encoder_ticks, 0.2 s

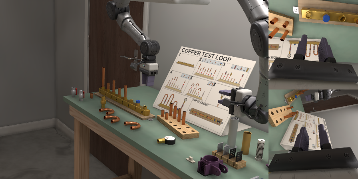R joints -30 53 -33 94 146 -67 -55, 104 -245 233, 0 100 -1, 0 1 100, 27. L joints 20 58 -99 124 14 -65 83, 126 257 171, 0 0 -100, 10 100 0, 30. Torso joints 723. Base. Camera -902 -1077 586, 56 79 -26, 82 -57 5
1706,2646,1668,3119,3712,1288,1423,27,2280,2713,920,3457,2207,1310,2996,30,723,0,0,2048

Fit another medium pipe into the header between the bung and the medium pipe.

1706,2646,1669,3120,3712,1289,1423,26,2286,2623,922,3439,2214,1249,2997,30,722,0,0,2048
